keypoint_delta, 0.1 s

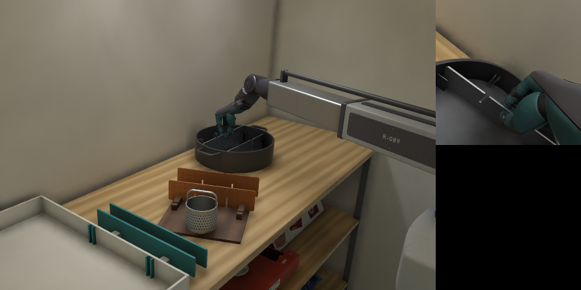R 45 542 1474, -1 100 -1, -80 0 60, 0, tips 15 40 122, 23 53 121, 6 53 122, -8 29 64, -17 31 56. Base. Camera 614, 1 37 93, 100 -4 0

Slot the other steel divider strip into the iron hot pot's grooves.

R500510500t500511495i499496498m500494497r500500499l500500501 B500500500
